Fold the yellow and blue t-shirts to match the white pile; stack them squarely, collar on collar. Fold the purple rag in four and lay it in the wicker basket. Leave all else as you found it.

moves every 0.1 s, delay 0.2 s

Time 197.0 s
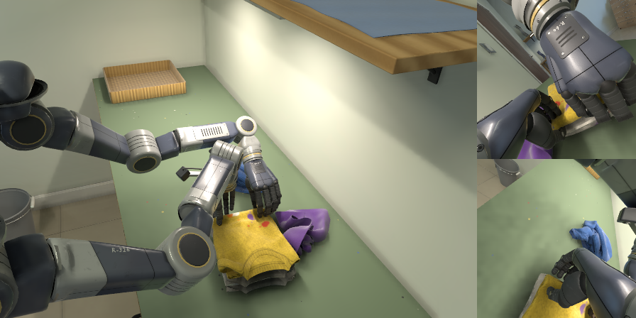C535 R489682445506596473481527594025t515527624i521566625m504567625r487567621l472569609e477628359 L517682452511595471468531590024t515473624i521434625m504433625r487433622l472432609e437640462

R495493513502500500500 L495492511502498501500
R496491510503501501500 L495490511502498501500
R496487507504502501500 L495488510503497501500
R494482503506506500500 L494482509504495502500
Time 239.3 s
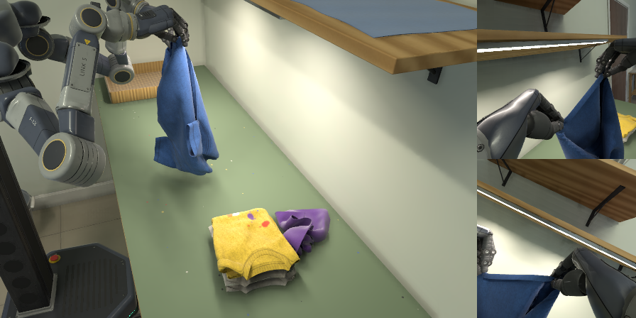C535 R464576495549572549569433529000t512543625i520551626m503552626r487547622l473549610e422607401 L452591535535577447410543502000t514459625i520452625m504451626r487453622l472451609e392634593

hold
hold
hold
hold
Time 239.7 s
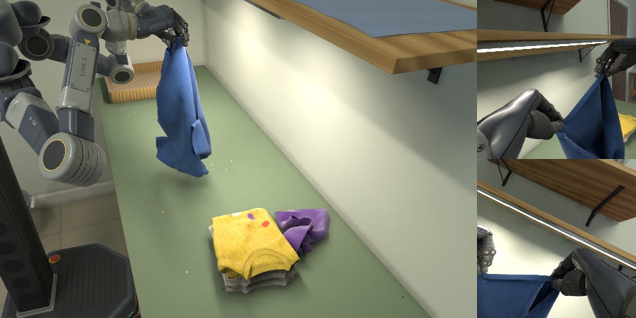C535 R464576495549572550569433529000t512543625i520551626m503552626r487547622l473549610e422607401 L452591535535577447410543502000t514459625i520452625m504451626r487453622l472451609e392634593

hold
hold
hold
hold
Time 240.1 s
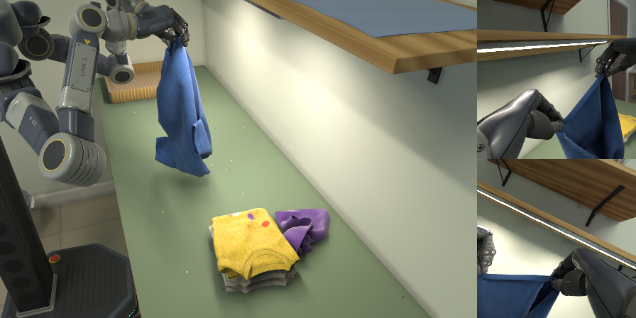C535 R464576495549572550569433529000t512543625i520551626m503552626r487547622l473549610e422607401 L452591535535577447410543502000t514459625i520452625m504451626r487453622l472451609e392634593

hold
hold
hold
hold
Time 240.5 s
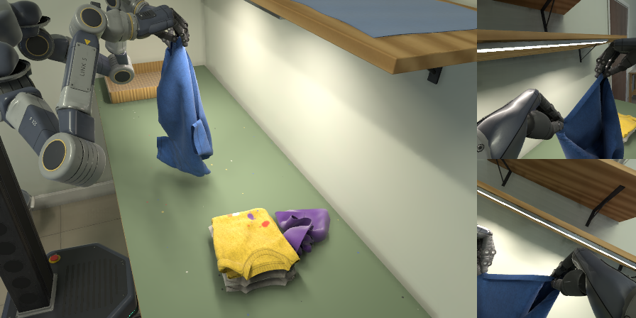C535 R464576495549572550569433529000t512543625i520551626m503552626r487547622l473549610e422607401 L452591535535577447410543502000t514459625i520452625m504451626r487453622l472451609e392634593

hold
hold
hold
hold
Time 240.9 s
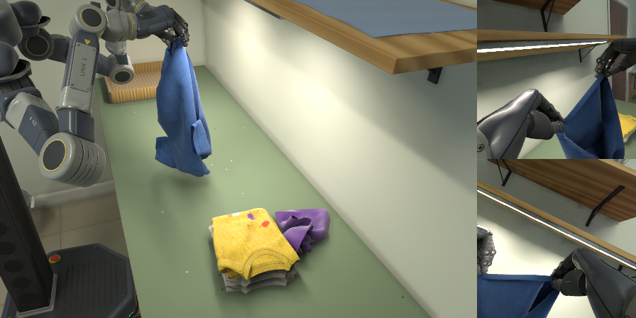C535 R464576495549572550569433529000t512543625i520551626m503552626r487547622l473549610e422607401 L452591535535577447410543502000t514459625i520452625m504451626r487453622l472451609e392634593

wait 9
R498496502499501499500 L498502499497499502500
R497493504499502497500 L498505499494498503500
R496490506499503496500 L498508499491497504500
R495488508499504496500 L497511498488497505500
R494488509498505495500 L497511497487496505500
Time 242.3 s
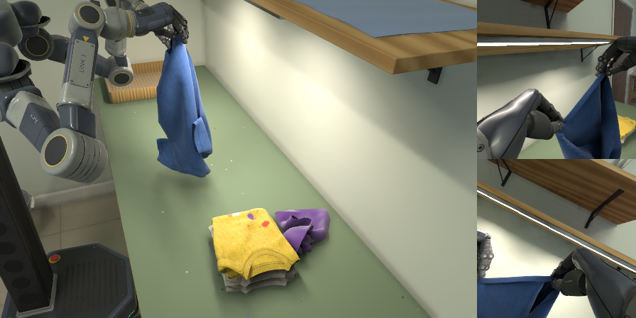C535 R464574496553571547567431528000t512543625i520551626m503552626r487547622l473549610e424604402 L452593535534574441408538496000t514459625i520452625m504451626r487453622l472451609e391637591

R494489508498505495500 L497510496487496505500
R495490508498504495500 L497509494487496506500
R495490508499504495500 L497508493487496506500
R495491508499504496500 L497506492488494504500
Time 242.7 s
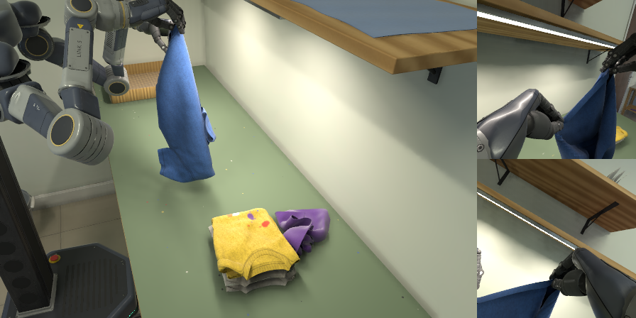C535 R462569500561568541564427525000t512543625i520551626m503552626r487547622l473549610e427595406 L451598532531563429406528483000t514459625i520452625m504451626r487453622l472451609e387645587

R495491508499503496500e504483507 L497506492489492502500
R494492508500503497500 L496506490489491501500
R494493508500503497500 L496505488489491501500
R495493508500502497500e507493513 L497504486489491502500
